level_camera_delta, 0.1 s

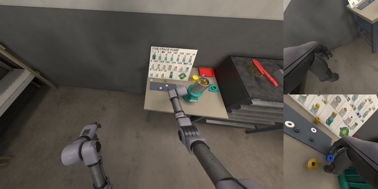R 340 792 463, 14 99 -4, 31 -1 95, 41, tips 15 19 124, 23 75 125, 5 75 125, -11 40 66, -27 38 60. L -286 659 82, -5 100 -2, 12 -1 -99, 59, tips 15 -10 125, 24 -84 126, 5 -84 125, -14 -85 122, -36 -84 109. Base. Camera 1574, 0 87 49, 100 0 0

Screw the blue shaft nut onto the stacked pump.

R498501495500499500499t500500500i500499500m500500500r500501499l500500500 L500500500500500500501t500500500i500500500m500500500r500500500l500500500
